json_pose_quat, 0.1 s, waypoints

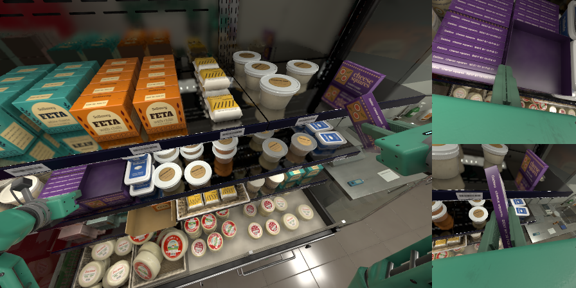R 435 -422 928, 86 -34 -39, -15 -88 45, 18. L 587 371 677, 72 0 -69, 0 -100 0, 0. Base. Camera 277 -20 1140, 65 -17 -74, -25 -97 0
{"right": {"position": [0.435, -0.422, 0.928], "rotation": [0.240, 0.831, 0.054, 0.499], "gripper": 0.018}, "left": {"position": [0.587, 0.371, 0.677], "rotation": [0.001, 0.920, 0.001, 0.391], "gripper": 0.000}, "base": [0.000, 0.000, 0.000]}

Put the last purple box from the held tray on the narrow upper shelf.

{"right": {"position": [0.443, -0.469, 0.954], "rotation": [0.204, 0.839, -0.014, 0.504], "gripper": 0.015}, "left": {"position": [0.586, 0.370, 0.678], "rotation": [0.002, 0.920, 0.003, 0.392]}}
